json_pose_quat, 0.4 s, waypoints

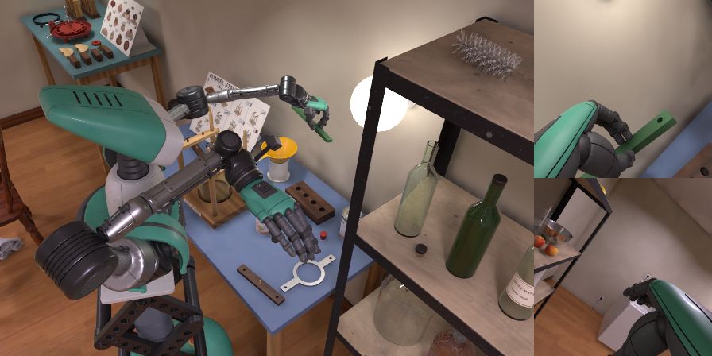R 318 -357 1379, 22 -43 -88, 40 -78 48, 96, tips 15 -12 123, 21 106 124, 4 106 125, -13 107 122, -28 104 102. L 623 357 1119, 10 12 -99, -97 -21 -12, 13, tips 15 -33 124, 23 -60 125, 6 -62 126, -10 -43 56, -22 -42 51. Base. Camera 130 -899 2045, 18 73 -66, 97 -24 1
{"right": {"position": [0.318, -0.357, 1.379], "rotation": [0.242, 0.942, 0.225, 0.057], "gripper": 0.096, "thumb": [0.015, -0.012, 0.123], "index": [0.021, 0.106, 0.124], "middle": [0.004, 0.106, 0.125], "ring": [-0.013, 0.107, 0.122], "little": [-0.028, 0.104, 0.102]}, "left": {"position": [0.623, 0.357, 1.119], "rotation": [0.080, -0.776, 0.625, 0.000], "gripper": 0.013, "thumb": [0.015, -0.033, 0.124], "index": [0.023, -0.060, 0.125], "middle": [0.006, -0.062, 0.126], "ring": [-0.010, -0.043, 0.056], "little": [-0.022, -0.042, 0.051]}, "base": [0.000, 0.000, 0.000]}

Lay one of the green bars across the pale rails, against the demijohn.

{"right": {"position": [0.316, -0.358, 1.379], "rotation": [0.242, 0.942, 0.225, 0.058]}, "left": {"position": [0.622, 0.356, 1.121], "rotation": [0.081, -0.776, 0.625, 0.000], "gripper": 0.000, "thumb": [0.017, -0.049, 0.119], "index": [0.022, -0.053, 0.123], "middle": [0.005, -0.047, 0.118], "ring": [-0.011, -0.043, 0.056], "little": [-0.021, -0.042, 0.051]}, "base": [-0.008, -0.026, 0.204]}
